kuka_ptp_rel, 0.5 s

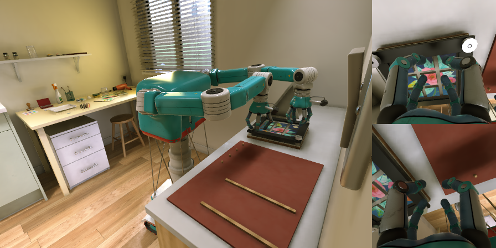R joints 98 26 -68 84 93 -96 -110, 465 -6 98, 0 0 -100, -99 -14 0, 42, tips 0 -28 123, 27 0 123, 0 28 123, -27 0 123. L joints 99 28 -75 48 -85 93 -21, 616 124 98, 0 0 -100, 49 -87 0, 43, tips 0 28 123, 28 0 123, 0 -28 123, -28 0 123. Torso joints 286. Base. Camera 625 -843 472, -51 77 -38, 85 52 -8

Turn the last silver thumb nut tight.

R: PTP_REL {A1 2.01, A2 -11.16, A3 0.02, A4 -3.50, A5 -1.65, A6 0.24, A7 -27.50}
L: PTP_REL {A1 -0.75, A2 3.72, A3 -1.13, A4 -1.49, A5 1.01, A6 -0.20, A7 55.96}
L: GRIP(42.5)
